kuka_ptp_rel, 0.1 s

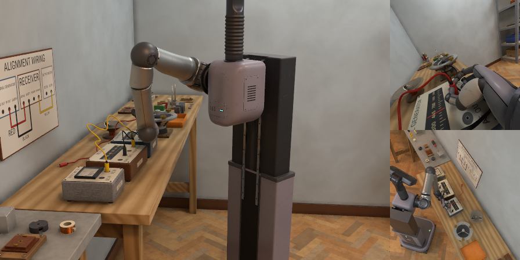R joints 116 -7 -11 131 125 57 81, 198 -369 955, 3 -94 -33, -100 -4 4, 2, tips 16 28 90, 17 47 91, 5 38 53, -8 36 47. Torso joints 811. Base. Camera 1118 1075 1418, -62 -74 -26, -77 64 0

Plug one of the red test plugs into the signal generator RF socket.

GRIP(0.0)
SET_thumb({thumb_x 0.5, thumb_y 2.6, thumb_z -2.5})
SET_index({index_x 0.6, index_y -2.2, index_z -2.7})
